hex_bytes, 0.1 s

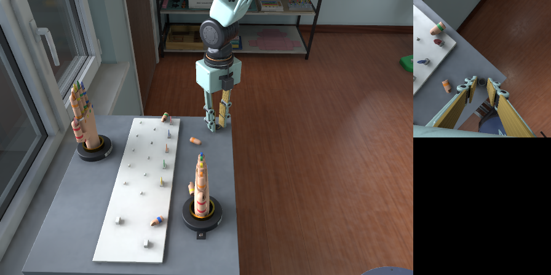R 41 739 889, 1 100 0, 84 0 54, 33. Base. Camera 1544, 0 67 74, 100 -1 0

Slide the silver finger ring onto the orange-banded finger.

8018027FB7FD7F7820CF7800800800
